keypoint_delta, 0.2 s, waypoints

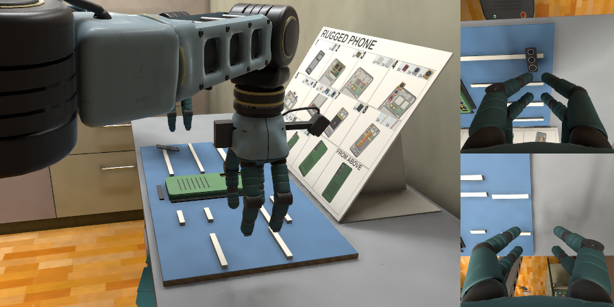R 36 271 496, 0 100 1, 24 1 -97, 49, tips 18 -33 131, 19 33 131, -19 33 132, -19 -33 131. L -115 308 984, 3 100 0, -20 1 98, 12, tips 19 14 131, 19 -14 131, -19 -14 131, -19 14 131. Base. Camera 384, 1 36 93, 100 -2 0

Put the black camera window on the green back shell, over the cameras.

R504497487498500502500499493t500500500i500500500m500500500r500500500 L497514486489500506497501498t500500500i500500500m500500500r500501500 B500500500
